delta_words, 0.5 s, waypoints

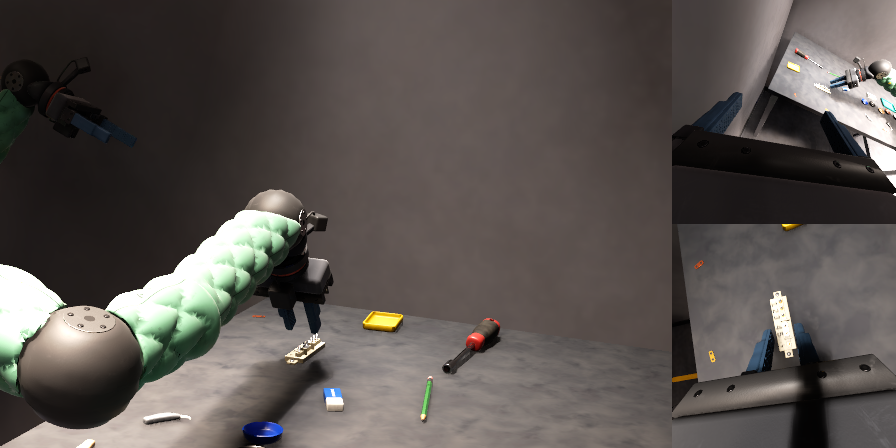R -30 459 1614, 20 83 53, 94 0 -35, 30. L -390 247 2038, 87 42 -26, -21 -17 -96, 110. Camera 517, 1 19 98, 100 -4 0

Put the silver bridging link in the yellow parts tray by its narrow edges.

R right 3 down 15 away 9 tipaway 0 close 6 L right 0 tipaway 0
